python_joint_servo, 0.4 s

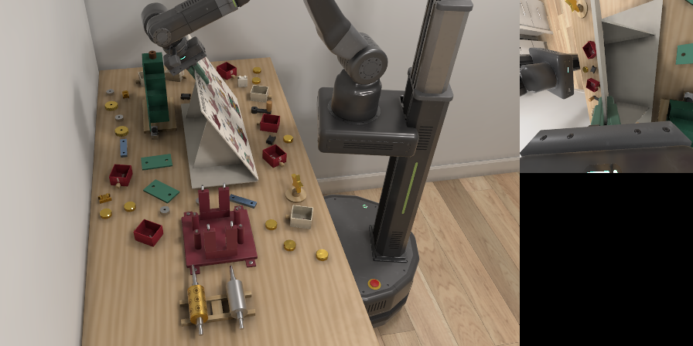R joints -20 44 68 3 98 -84, 518 107 234, -48 -12 -87, 84 21 -50, 3. Torso joints 487. Base. Camera 295 1447 1097, 3 -74 -67, -100 -6 2
arm.servo_j([-0.345, 0.767, 1.186, 0.049, 1.709, -1.473])
arm.gripper.move(0.003)
torso.move(0.487)
base.move(0.000, 0.000, 0.000)

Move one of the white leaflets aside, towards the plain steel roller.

arm.servo_j([-0.344, 0.761, 1.175, 0.049, 1.729, -1.473])
arm.gripper.move(0.000)
